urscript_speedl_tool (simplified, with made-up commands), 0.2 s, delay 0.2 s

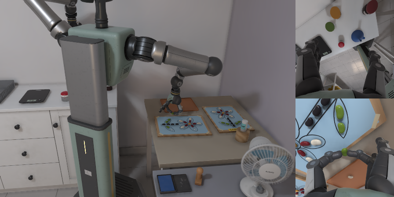R 178 801 1409, -5 100 4, -84 -6 54, 10, tips 0 -15 129, 23 83 143, 0 13 131, -23 82 143. L -509 412 1701, 0 100 0, 91 0 -42, 126, tips 0 76 145, 23 -74 147, 0 -74 147, -23 -74 147. Base. Camera 839, 1 44 90, 100 -1 0

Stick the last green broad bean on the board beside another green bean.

right: speedl(in_tool([0.088, -0.024, 0.005, -0.06, 0.07, -0.69]), a=5)
right: rq_move(255)
right: set_thumb([0.000, 0.000, 0.000])
right: set_index([0.000, 0.000, 0.000])
right: set_middle([0.000, 0.000, 0.000])
right: set_ring([0.000, 0.000, 0.000])
left: speedl(in_tool([0.000, 0.000, 0.000, 0.00, 0.00, 0.00]), a=5)
left: rq_move(0)
left: set_thumb([0.000, 0.000, 0.000])
left: set_index([0.000, 0.000, 0.000])
left: set_middle([0.000, 0.000, 0.000])
left: set_ring([0.000, 0.000, 0.000])
set_base([0.000, 0.000, 0.00])
